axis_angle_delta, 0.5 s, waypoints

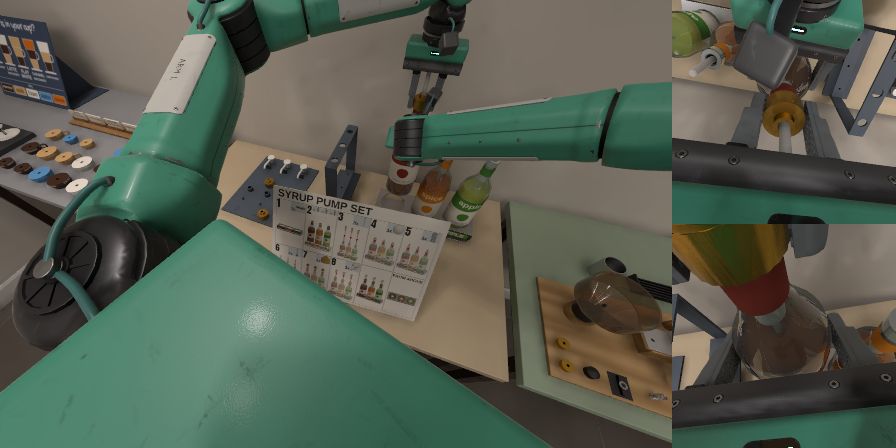R 682 197 289, 77 22 -60, 27 -96 0, 82. L 677 198 400, 0 -1 -100, -27 96 -1, 37. Base. Head 35 54. Camera 118 45 691, 47 33 -82, 57 -82 0

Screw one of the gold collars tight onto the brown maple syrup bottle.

right position: -0.1 0.0 0.2; rotation: 0.18 -0.41 0.90 0.4; gripper: 7.2
left position: -0.1 0.0 0.1; rotation: 0.01 -0.01 -1.00 46.1; gripper: 2.6
base: 0.0 0.0 0.0
